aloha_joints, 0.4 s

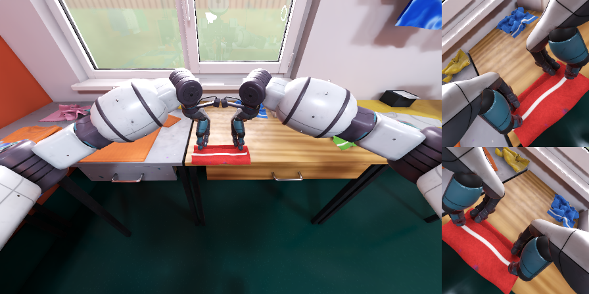R joints 112 38 -73 104 68 -90 53, 743 -77 809, -35 -5 -94, 92 16 -35, 22, tips 21 36 153, 30 78 156, 6 80 155. L joints 106 36 -65 104 64 -96 50, 742 81 810, -35 6 -93, -92 16 36, 21, tips 21 -37 153, 30 -78 156, 6 -78 154. Torso joints 266. Base. Head 0 42. Camera 266 0 1221, 74 0 -67, 0 -100 0
[1.855, 0.632, -1.127, 1.815, 1.113, -1.674, 0.875, 0.18, 0.021, -0.037, 0.153, 0.030, -0.078, 0.156, 0.006, -0.078, 0.154, 1.959, 0.662, -1.271, 1.816, 1.179, -1.577, 0.921, 0.18, 0.021, 0.036, 0.153, 0.030, 0.078, 0.156, 0.006, 0.080, 0.155, 0.266, 0.000, 0.000, 0.000, 0.001, 0.732]

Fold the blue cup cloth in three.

[1.862, 0.654, -1.113, 1.862, 1.029, -1.620, 0.886, 0.33, 0.021, -0.027, 0.153, 0.030, -0.089, 0.155, 0.006, -0.088, 0.154, 1.965, 0.686, -1.255, 1.866, 1.085, -1.521, 0.941, 0.34, 0.021, 0.027, 0.153, 0.030, 0.088, 0.154, 0.006, 0.088, 0.154, 0.266, 0.000, 0.000, 0.000, 0.001, 0.732]
